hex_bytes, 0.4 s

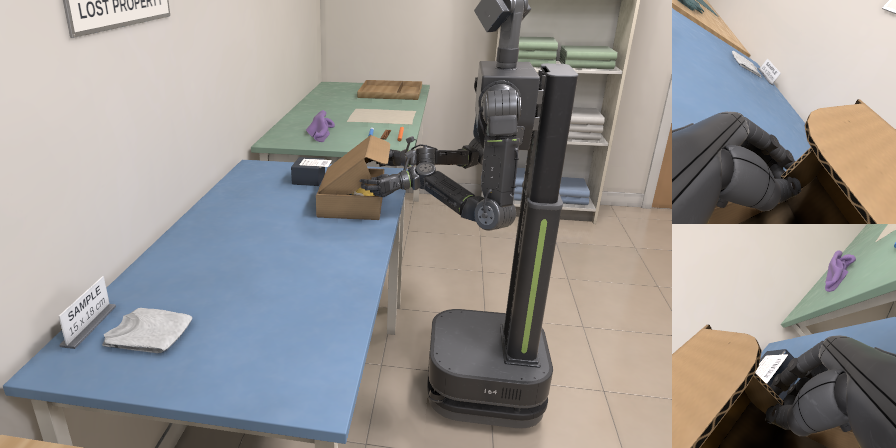R 121 690 2039, -96 15 -25, -25 6 97, 2, tips 12 32 105, 20 48 106, 3 46 105, -9 36 47, -18 35 43. L 89 690 1803, -86 14 49, 49 -5 87, 2, tips 13 -35 104, 19 -49 106, 5 -51 103, -9 -36 47, -18 -35 43. Base. Camera 821, 0 42 91, 100 1 0

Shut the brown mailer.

800800800800800800DAB7FC7A77FF80185F7FB7F98618028037FC80F7FE7FA814800800800800800800FFF800800800800800800800800800800800800800800800800800800
